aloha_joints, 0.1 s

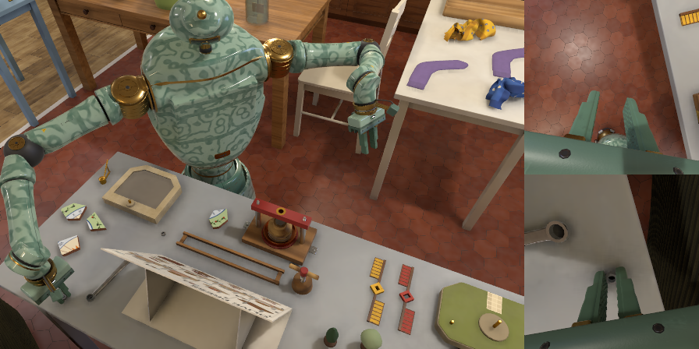R joints 78 81 -84 78 115 -85 -11, 441 -591 13, -1 0 -100, 53 -85 0, 12. L joints 85 78 -59 126 114 -112 94, 473 373 202, 34 8 -94, 21 -98 0, 30. Torso joints 227. Base. Camera 1106 -293 1008, -61 29 -73, 44 90 -1
[1.482, 1.364, -1.033, 2.191, 1.989, -1.961, 1.637, 0.27, 1.358, 1.416, -1.459, 1.360, 2.002, -1.477, -0.188, 0.11, 0.227, 0.000, 0.000, 0.000]

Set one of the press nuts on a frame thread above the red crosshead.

[1.482, 1.364, -1.033, 2.191, 1.989, -1.961, 1.636, 0.27, 1.362, 1.418, -1.456, 1.362, 2.004, -1.486, -0.184, 0.00, 0.227, 0.000, 0.000, 0.000]
